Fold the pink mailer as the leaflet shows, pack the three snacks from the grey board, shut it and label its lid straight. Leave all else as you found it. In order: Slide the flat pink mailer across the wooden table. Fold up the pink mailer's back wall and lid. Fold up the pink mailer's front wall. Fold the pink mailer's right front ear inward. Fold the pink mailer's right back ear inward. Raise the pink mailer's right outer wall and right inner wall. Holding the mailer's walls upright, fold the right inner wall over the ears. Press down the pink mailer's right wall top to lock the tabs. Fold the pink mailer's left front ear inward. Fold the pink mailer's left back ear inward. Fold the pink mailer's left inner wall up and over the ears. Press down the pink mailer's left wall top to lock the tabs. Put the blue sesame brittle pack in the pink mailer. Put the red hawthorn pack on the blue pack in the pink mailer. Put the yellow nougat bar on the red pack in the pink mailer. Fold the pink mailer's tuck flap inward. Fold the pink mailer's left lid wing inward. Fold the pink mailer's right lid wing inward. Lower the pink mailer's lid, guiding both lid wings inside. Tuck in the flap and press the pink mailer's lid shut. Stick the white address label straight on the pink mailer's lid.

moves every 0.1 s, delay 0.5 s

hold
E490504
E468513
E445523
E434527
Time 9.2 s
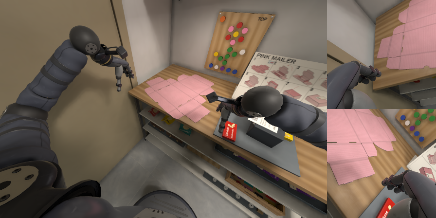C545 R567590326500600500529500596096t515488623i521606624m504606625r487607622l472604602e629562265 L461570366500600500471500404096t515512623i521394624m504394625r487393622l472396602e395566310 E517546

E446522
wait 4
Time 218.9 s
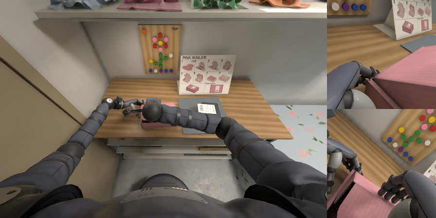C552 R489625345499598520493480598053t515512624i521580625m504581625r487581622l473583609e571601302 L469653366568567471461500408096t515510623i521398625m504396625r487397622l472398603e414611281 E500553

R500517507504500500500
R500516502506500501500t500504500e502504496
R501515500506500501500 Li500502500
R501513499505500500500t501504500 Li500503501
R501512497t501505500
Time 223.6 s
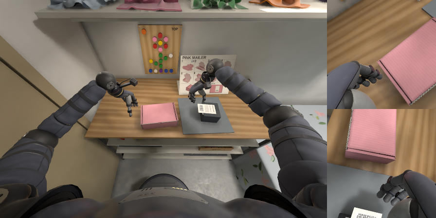C552 R563625364541590486414543528042t515518625i521575625m504575625r487576622l473578609e607578301 L463621345518591462494463407091t516507624i521401626m504400625r487400622l472402605e397592287 E500553

R500500499500500500500
hold
R500500500
R500501500 Lt499499500i500501500m500502500l500502501
R500510500 Lt499495500i500504500m500506500r500504500l500505502
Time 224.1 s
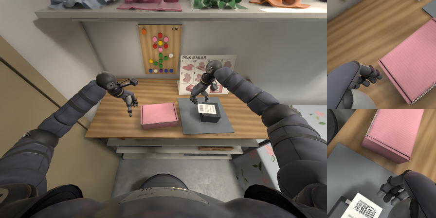C552 R565628365547588495412547510042t515519625i521575625m504575625r487576622l473578609e606578302 L463621346518591462494463407091t516507624i521401626m504400625r487400622l472402605e398592287 E500553

R501523499
R502531499499500500500 Lt500496500i500504500m500506501
R502533499e497509498 L500500500t500496500i500503500m500506501r500504500l500505502
R504525499 Lt500496500i500503500m500505500l500510502
R509514499 Lt500496500i500503500m500505500r500504500
R513506498 Lt500497500i500503500m500505500r500504500l500505500
R514501498 Lt500497500i500503500m500505500r500504500l500503500
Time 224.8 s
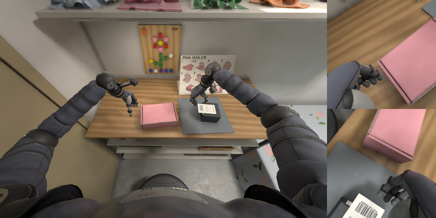C552 R565634365547588495412547510042t515519625i521575625m504575625r487576622l473578609e605581301 L463621346518591462494463407082t515502625i521405626m504406625r487403622l473406607e398592288 E500553

R510500499 Lt500497500i500503500m500505500r500504500l500504500
R504500500 Lt500496500i500503500m500505500r500504500
Li500503500m500505500r500504500l500504500
Lt500496500i500504500m500505500r500504500l500504500
Lt500496500m500505500r500504500
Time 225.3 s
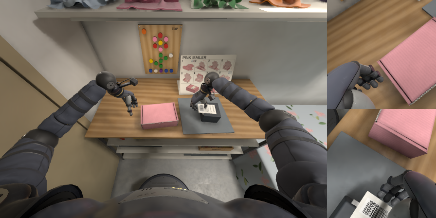C552 R570644364547588494412547510042t515519625i521575625m504575625r487576622l473578609e607583299 L463621346518591462494463407070t515497625i521409626m504413626r487408622l473416609e398592288 E500553

Lt500496500i500504500m500505500r500505500l500504500
Rl499500500 Lt500496500i500504500m500506500r500505500l500504500
R501499499l499499500 L501500500t500496500i500504500m500506500r500505500
Lt500496500i500504500m500506500r500505500l500504500
Lt500495500i500505500m500506500r500505500l500504500
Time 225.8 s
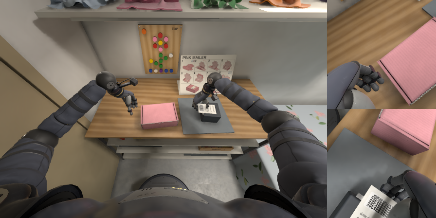C552 R571644364547588494412547510042t515519625i521575625m504575625r487576622l473578609e607583299 L463621346518591462494463407059t515492625i521414626m504421626r488414622l473423609e398592287 E500553

Lt500495500i500505500m500506500r500505500l500504500
Rl501499500 Lt500495500i500505500m500506500r500505500l500505500
Lt500495500i500506500m500506500r500506500l500505500
Lt500495500i500506500m500506500r500506500l500505500
Lt500494500i500506500m500506500r500506500l500506500
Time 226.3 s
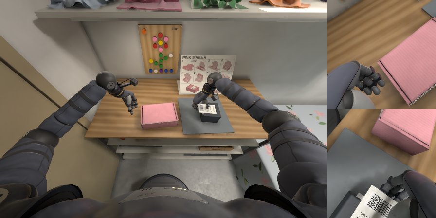C552 R572643364547588495412547510042t515518625i521575625m504575625r487576622l472578609e607583298 L464621346518591462494463407046t515486625i521420626m504430626r488422622l473428609e398592288 E500553

Rt500506500i500495500m500495500r500494500l500499500 Lt500494500i500506500m500506500r500506500l500506500
R499499500 Lt500494500i500506500m500506500r500506500l500506500
R498499500t500506500m500495500r500494500 Lt500494500i500506500m500506500r500506500l500506500
R498499500t500505500i500501500m500495500r500501500 Lt500494500i500506500m500506500r500506500l500506500
R498498500t500505500m500495500 Lt500494500i500507500r500506500l500505500
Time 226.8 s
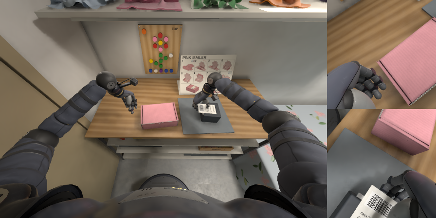C552 R572643364547588495412547510042t515518625i521575625m504575625r487576622l472578609e607583298 L464621346518591462494463407030t515479625i521429626m504439626r488430622l473435610e398592288 E500553

R498498500t500505500m500495500 Lt500494500i500507500r500506500
R497498500t499505500m500495500l500501500 Lt500494499i500507499m500501499r500506499
R496498500t499505500m500495500 Lt500494499i500507499r500506499
R497498500t500505500m500495500 Lt500494500i500506500r500505500
R498498500t500505500m500495500 Li500505500
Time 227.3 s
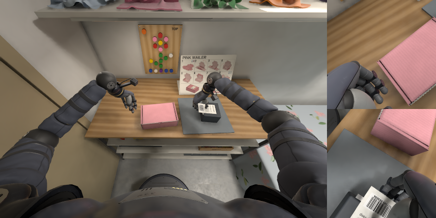C552 R571643364547588494412547510029t516526625i521572625m504568625r487571622l472577609e607583299 L464621346518591462494463407012t515470625i521437626m504448626r488439622l473445610e398592288 E500553

R498498501t500505500m500495500 Lt500496500r500502500
R498498501t500505500m500495500 Lt500497499i500503499m500501500
R498499500t500505500m500495500 Lt501487495i500508497m500503499
R498499500t500505500m500495500 Lt503476489i499514494m500506497
R497498500i500499500m500497500r500499500 Lt502484494i499510496m500504498
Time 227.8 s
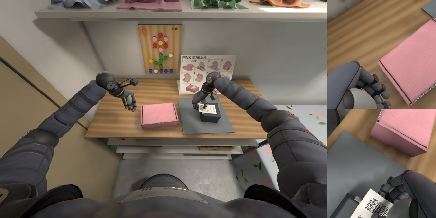C552 R570642364547588494412547510019t515533625i521574625m504561625r487573622l472578609e607583299 L464621346518591462494463407000t515462624i521447626m504450625r488448622l473447610e398592288 E500553

Rt501508496i500495499m500498498r500498499l500499500 Lt501495498i499505498m500501499
R498499500t502516493i500491498m500497497r500497499 Lt501500500i499503499m500499500
R498499500t502521490i500489498m500494496r500497499 Li500502499
R502492499501500504500t501516493l500499500 Lt500499499
R508481499501500511500t501510496i500499500m501494497 Lm500501500
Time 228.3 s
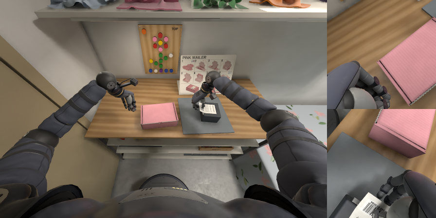C552 R569641364547588494412547510011t515538625i521574625m504555626r487573622l472578609e606582300 L464621346518591462494463407000t515456623i522449625m504451624r488449622l473447610e398592288 E500553

R515475498501500517500i500499500m501494497r500499500l500499500
R520474498502500519500i500497499l500499500 L501499499
R523474498502500519500t500507497i499495499r500499500
R524473498502500518500t500508496m500494498r500499500l500499500
R525472497501500516500t500509496i500495499r500499500l500499500
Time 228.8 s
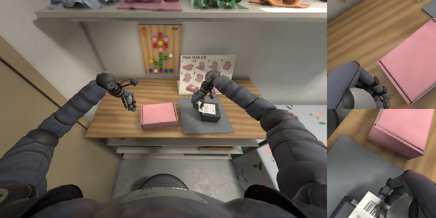C552 R569639364543590495410543510000t517549621i521564624m503555625r487570621l473577609e609582298 L464621346518591462494463407000t515459623i521449625m504450625r488449622l473447610e398592288 E500553

R526472497501500513500r500499500
R524470497501500508500i500494498r500499500l500499500 Lt501497500i499503499
R520467498500500504500t499510496m501494497r500499500l500499500
R513473499r500499500
R505487500r500499500l500499500
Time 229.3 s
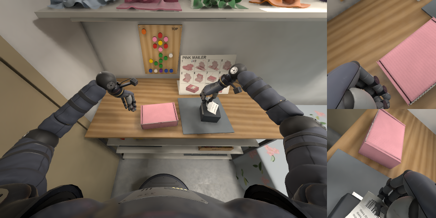C552 R578624363511599499401511511000t517550621i520565624m504554625r487569621l473576609e620579289 L464621345518591462494463407000t515459623i521449625m504451625r488449622l473447610e398592288 E500553

Rm500493497r500499500l500499500 Lt501497499
Rr500499500
Ri500493498r500499500l500499500
R500500499
R499499499500499500500
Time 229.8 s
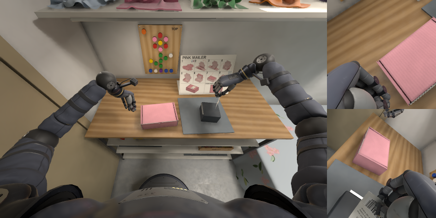C552 R588610362499600500401499511000t517550621i520564624m504554626r487567621l473575609e623575287 L464621345518591462494463407000t515459624i521449625m504451625r488449622l473447610e398592288 E500553

R494498499500493500500 Li500503499
R488498499500485500500e491496511
R478499497500480500500
R468501495500478499500
R458503493500477500500
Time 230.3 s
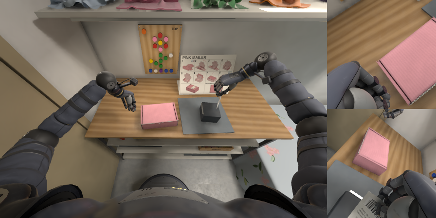C552 R588610362500600500401500511000t517550621i520564624m504554626r487566621l473573609e623575287 L464621345518591462494463407000t515459624i521449625m504451625r488449622l473447610e398592288 E500553

R451504492500476500500
R445506492500475500500
R441508491500474499500
R437509490502473496500e462502523
R435510489506473492500e460499522
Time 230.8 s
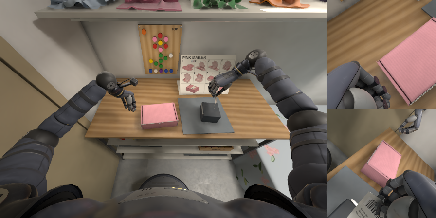C552 R577610360500600500402500479000t517550621i520564624m504554626r487566621l473573609e615575295 L464621345518591462494463407000t515459624i521449626m504451625r488449622l473447610e398592288 E500553

R435511487513473488500t498510495m501492496r500499500l500499500e461499519
R437512486518473486500e461499516
R441512486521473486500e463498513
R446513487523474488500
R455513488523475491500
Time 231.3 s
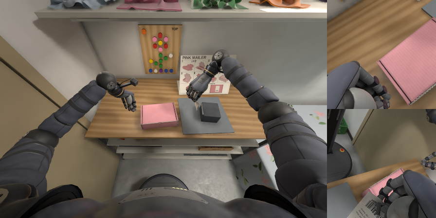C552 R546614356504600503423505436000t517550621i520564624m504554626r487566621l473573609e596577308 L464621345518591462494463407000t515459624i521449626m504451625r488449622l473447610e398592287 E500553

R463512489523476494500
R475511491522476496500t497509496r500499500l500499500
R485511494521477497500
R494510496520480499500
R500508497518482501500
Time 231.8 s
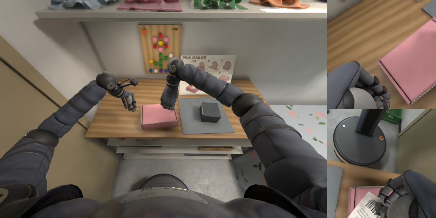C552 R515620351517588544468547418000t517551621i520564624m504554626r487565621l473573609e577576315 L464621345518591462494463407000t515459624i521449626m504451625r488449622l473447610e398592288 E500553

R502504498510489501500
hold
R500500501
R500500501500500500500
hold
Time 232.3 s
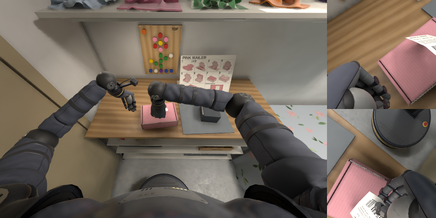C552 R504625349497562578503578438000t517551621i520564624m504554626r488564621l473572609e579578314 L464621345518591462494463407000t515459624i521449626m504451625r488449622l473447610e398592288 E500553

R501501500t496508496i501493498r500499500l500499500 L503501502t500498499
R500507504 L515508512
R499513508 L527515524500499500500
R499516510 L533519530
R500516509 L534519531500498500500
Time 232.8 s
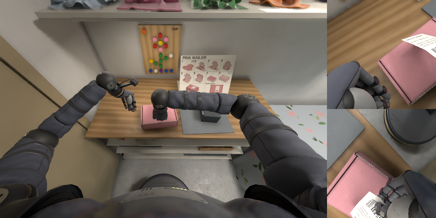C552 R504626349491558581507582443000t517551621i520564624m504554626r488564621l473572609e580578313 L464621345518591462494463407000t515459624i521449626m504451625r488449622l473447610e398592287 E500553

R500515502 L534519530
R501514494501500501500 L532517527501498499500
R501514492 L520510517e520498512
R501514494500500500500 L507504506
R500512496 L500500501500500500500t501497499
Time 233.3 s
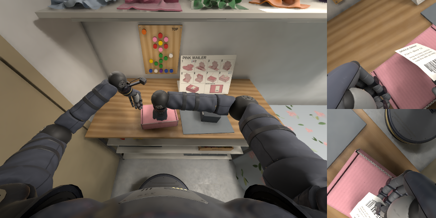C552 R504631352491558581507582443000t517551621i521564624m504554626r488563621l473571609e579580313 L475628355518591462495462408000t514459624i521449625m504451625r488449622l473447610e412595296 E500553

R499510496
R500506498
hold
R501500500
hold
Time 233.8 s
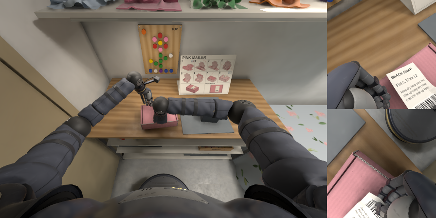C552 R504639350491557581506582443000t517551621i522564624m504554626r488563621l473571609e579584311 L486634365520591462497462407000t514459624i521449625m504451625r488449622l473447610e421595302 E500553

hold
hold
L499500500
hold
hold
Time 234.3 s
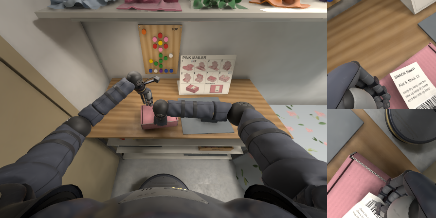C552 R504641349491557581506582443000t517551621i522564624m504554626r488563621l473571609e579585311 L486633365520590462497462408000t515459623i521449625m504451625r488449622l473447610e421595302 E500553

hold
Rt495508497m500504500r500501501l499499500
hold
Rm501505500
Rt496506497i499492498m501505500
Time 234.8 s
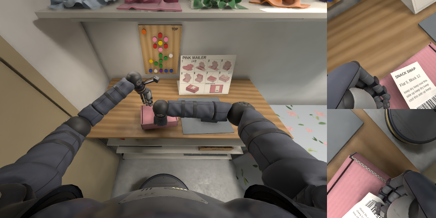C552 R504641349491557581506582443000t517550621i522564624m504554626r488563621l473571609e579585311 L485634365520590462497462408000t515459623i521449625m504451625r488449622l473447610e421595302 E500553

Rm502504500
Rt499505497i499494498m501504499
hold
hold
hold
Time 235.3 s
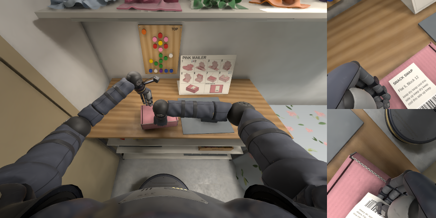C552 R504641349491557581506582443000t514552621i522563624m504563627r487564622l472570609e579585311 L485634365520590462497462408000t515459623i521449625m504451625r488449622l473447610e421595302 E500553

R499501499500506500500
R499501498500513500500
R498501498500515500500
R498501498500514500500m498495500
R498501499500509500500
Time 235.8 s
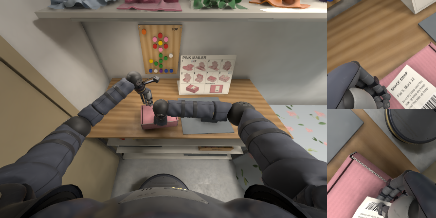C552 R504641349491557581506582443000t513552620i521562623m505566626r487564622l472570609e579585311 L485634365520590462497462408000t515459623i521449625m504451625r488449622l473447610e421595302 E500553

hold
R500500500m499494499
Rm499493498
Rm500493497
R503499500500495500500
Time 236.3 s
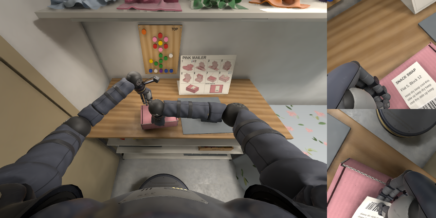C552 R504641349509558581493582443000t513552621i521562623m504564627r487564622l472570609e574587311 L486634365520590462497462408000t515459623i521449625m504451625r488449622l473447610e421595302 E500553

R506500500500490500500
R506500500500492500500
hold
hold
L499500500
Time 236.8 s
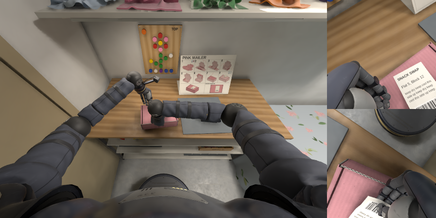C552 R504641349507558582495582443000t513551621i521562623m503561626r487564622l472570609e575587311 L486634365520590462497462408000t515459623i521449625m504451625r488449622l473447610e421595302 E500553

hold
hold
R501500500501499500500 L517504503
R501500500501498500500 L534508507501500500500
R502500501500498500500 L542509508
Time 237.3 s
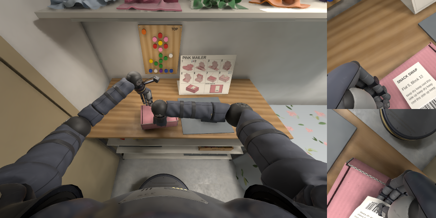C552 R506641349501558582499582442000t513551621i521562623m503561626r487564622l472570609e578586310 L486634365520590462497462408000t515459623i521449625m504451625r488449622l473447610e421595302 E500553

L539510508
L526514505
L513516502501499500500
L504515500
L501511500
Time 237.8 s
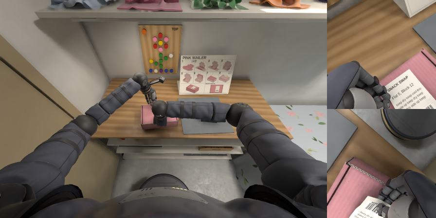C552 R506641349499557582500582443000t513551621i521562623m503561626r487564622l472570609e579586310 L497636367520591463497462407000t515459623i521449625m504451625r488449622l473447610e430596305 E500553

L500509500
L500507500
L500505499
L500504498
L501504494i500501500
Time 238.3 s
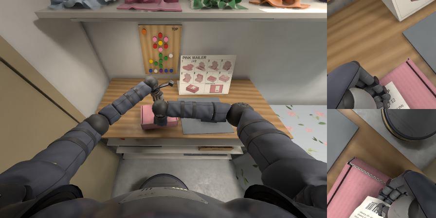C552 R506641349499557582500582443000t513551621i521562623m503561626r487564622l472570609e579586310 L504643369520591463497463407000t515459623i521449625m504451625r488449622l473447610e438597306 E500553

L501505490m500499501
L501505488t500497499
L501505487
R500500500 L501505487
L500505488
